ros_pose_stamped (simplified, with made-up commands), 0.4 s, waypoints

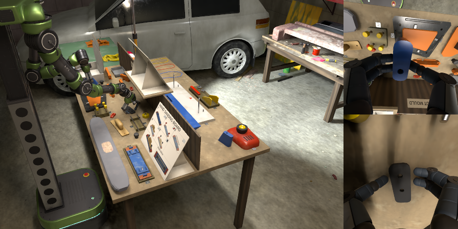R 565 59 -19, 3 1 -100, -97 -22 -3, 48, tips 0 -33 130, 12 32 131, -12 32 131. L 327 233 205, 14 1 -99, 0 100 1, 22, tips 0 19 129, 12 -20 130, -12 -20 130. Base. Camera 101 -1763 1154, 33 77 -54, 91 -40 -1
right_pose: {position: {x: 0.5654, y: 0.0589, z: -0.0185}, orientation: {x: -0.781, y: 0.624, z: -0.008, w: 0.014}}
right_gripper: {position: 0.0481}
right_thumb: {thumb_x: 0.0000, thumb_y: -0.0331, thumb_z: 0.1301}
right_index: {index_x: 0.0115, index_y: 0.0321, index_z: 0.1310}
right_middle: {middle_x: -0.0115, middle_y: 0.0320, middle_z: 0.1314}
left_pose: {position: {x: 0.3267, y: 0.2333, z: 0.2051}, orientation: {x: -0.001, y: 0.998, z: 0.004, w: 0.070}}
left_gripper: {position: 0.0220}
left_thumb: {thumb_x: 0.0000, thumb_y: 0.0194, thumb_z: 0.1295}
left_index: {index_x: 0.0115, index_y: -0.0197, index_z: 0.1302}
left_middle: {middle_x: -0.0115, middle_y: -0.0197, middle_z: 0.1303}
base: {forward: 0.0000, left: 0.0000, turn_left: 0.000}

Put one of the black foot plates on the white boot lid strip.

right_pose: {position: {x: 0.5658, y: 0.0586, z: -0.0230}, orientation: {x: -0.781, y: 0.624, z: -0.008, w: 0.014}}
right_gripper: {position: 0.0482}
right_thumb: {thumb_x: 0.0000, thumb_y: -0.0332, thumb_z: 0.1300}
right_index: {index_x: 0.0115, index_y: 0.0322, index_z: 0.1309}
right_middle: {middle_x: -0.0115, middle_y: 0.0320, middle_z: 0.1313}
left_pose: {position: {x: 0.3266, y: 0.2333, z: 0.2057}, orientation: {x: -0.001, y: 0.998, z: 0.005, w: 0.070}}
left_gripper: {position: 0.0068}
left_thumb: {thumb_x: 0.0000, thumb_y: 0.0110, thumb_z: 0.1257}
left_index: {index_x: 0.0115, index_y: -0.0122, index_z: 0.1268}
left_middle: {middle_x: -0.0115, middle_y: -0.0121, middle_z: 0.1267}
base: {forward: 0.0001, left: -0.0001, turn_left: 0.000}
